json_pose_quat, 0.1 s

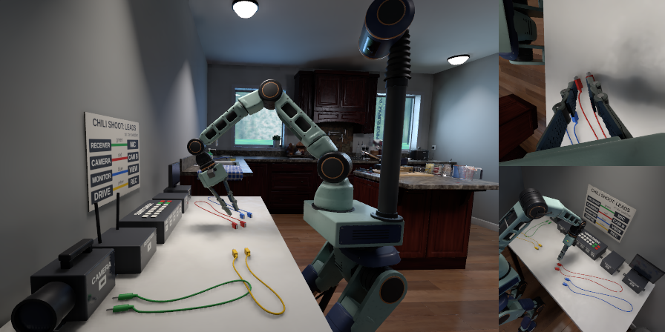R 384 -151 86, -49 5 -87, 83 31 -45, 21. Base. Camera 446 819 352, -13 -99 -10, -99 13 2
{"arm": {"position": [0.384, -0.151, 0.086], "rotation": [0.220, -0.572, -0.780, 0.129], "gripper": 0.021}, "base": [0.000, 0.000, 0.000]}

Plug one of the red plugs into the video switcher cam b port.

{"arm": {"position": [0.386, -0.150, 0.078], "rotation": [0.219, -0.565, -0.785, 0.131]}}
